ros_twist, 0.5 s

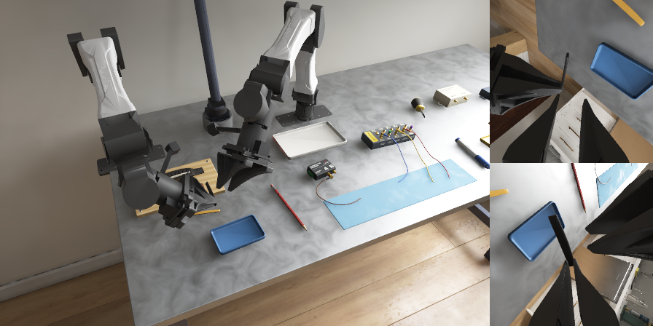R 428 -154 136, 29 71 -64, 7 66 75, 7. L 407 -113 149, 49 -51 -71, 0 81 -59, 30. Camera 903 -265 699, -68 27 -68, 38 93 0

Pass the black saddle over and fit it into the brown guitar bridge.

right_twist: {linear: {x: -0.001, y: 0.000, z: -0.001}, angular: {x: 0.00, y: 0.00, z: 0.00}}
right_gripper: {position: 0.000}
left_twist: {linear: {x: -0.016, y: -0.028, z: -0.002}, angular: {x: -0.08, y: 0.09, z: -0.06}}
left_gripper: {position: 0.018}
